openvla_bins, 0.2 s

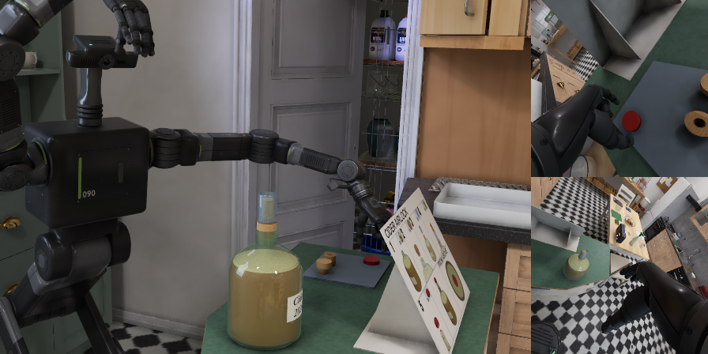R -279 -269 1335, -2 98 21, 68 17 -71, 96, tips 15 -12 123, 21 106 124, 4 106 125, -13 107 122, -28 104 102. L 305 194 1811, -3 98 21, -66 -18 73, 47, tips 15 -4 124, 15 -89 125, 7 -44 74, -10 -40 66, -21 -39 60. Base. Camera 627, 2 -98 -21

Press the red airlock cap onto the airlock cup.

128 128 128 128 128 128 255 128 128 128 128 128 128 128 128 128 128 128 128 128 128 128 128 137 130 128 127 128 104 128 125 128 128 131 128 128 128 128 128 128 128 128 128 128 128 128 128
